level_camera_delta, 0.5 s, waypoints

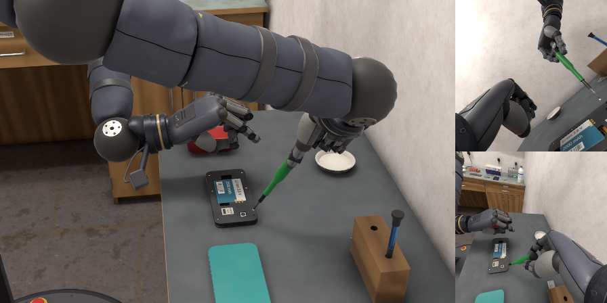R 94 475 697, -37 92 14, 36 0 93, 1, tips 16 37 124, 16 62 125, 7 45 63, -10 43 56, -22 42 51. L 38 528 831, 85 49 20, -51 86 5, 0, tips 21 -44 81, 17 -48 124, 6 -44 74, -10 -40 66, -23 -38 60. Base. Camera 1489, 0 56 83, 100 1 0

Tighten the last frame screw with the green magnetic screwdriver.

R511509491501513513499t501518493i502482494m500500500r500499500l501499501 L500500500500501500500t501499500i500500501m500500501r500500500l500500500 B501500500
